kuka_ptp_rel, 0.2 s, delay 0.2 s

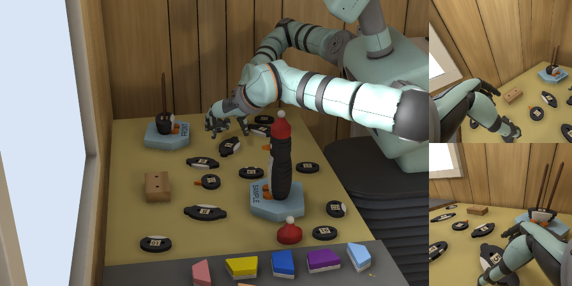R joints 56 85 -51 135 53 -33 108, 484 -132 42, -4 72 -70, 100 6 0, 56, tips 12 -8 104, 13 85 105, 5 37 62. L joints 144 100 -111 123 119 -49 65, 521 200 222, -6 -50 -86, -99 12 0, 47, tips 13 1 105, 13 -80 106, 5 -37 62. Torso joints 101. Base. Camera 625 1424 805, -6 -89 -45, -100 8 -2

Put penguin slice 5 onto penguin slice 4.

R: PTP_REL {A1 -1.32, A2 -0.74, A3 0.67, A4 0.13, A5 -1.64, A6 -0.84, A7 1.61}
R: GRIP(56.2)
L: GRIP(46.6)
